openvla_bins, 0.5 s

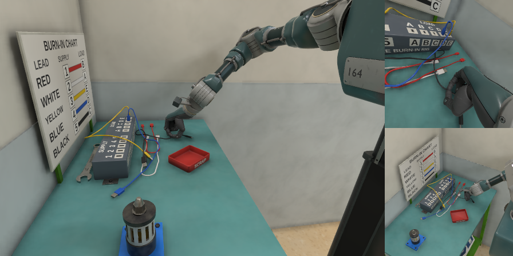R -78 41 863, -14 95 28, -74 -29 61, 0, tips 17 38 107, 19 51 108, 6 45 63, -10 43 57, -22 42 51. Base. Camera 1194, 4 -92 -39

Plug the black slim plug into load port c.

128 128 128 128 128 128 34 128 117 129 126 141 130 128 128 136 128 127 134 128 127 133 128 128 128
